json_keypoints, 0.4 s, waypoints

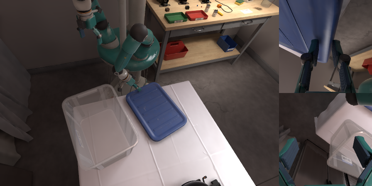R 437 41 429, 0 0 -100, 0 100 0, 96. L 326 279 33, -25 55 -79, -49 -78 -39, 24. Camera 932 544 934, -52 -22 -82, -46 89 6
{"right": {"points": [436.9, 40.8, 548.8, 436.9, -17.3, 428.8, 436.8, 98.7, 428.7]}, "left": {"points": [356.1, 213.0, 128.0, 315.2, 262.0, 24.0, 336.8, 296.8, 41.4]}}

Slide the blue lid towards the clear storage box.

{"right": {"points": [436.6, 40.6, 548.9, 436.6, -17.4, 428.9, 436.5, 98.6, 428.9]}, "left": {"points": [361.3, 173.9, 129.9, 323.5, 230.5, 30.5, 332.4, 246.8, 38.6]}}
